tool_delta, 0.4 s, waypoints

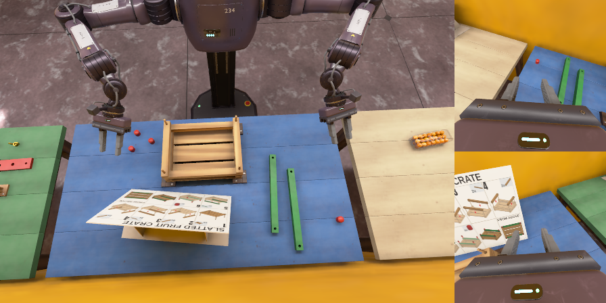R -409 749 287, -20 57 -79, -97 -1 24, 46. L 395 752 331, 28 57 -77, -94 0 -34, 46. Base. Camera 975, -1 94 35, 100 1 0

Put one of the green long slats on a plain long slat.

R500501500 L500501499 B481523438
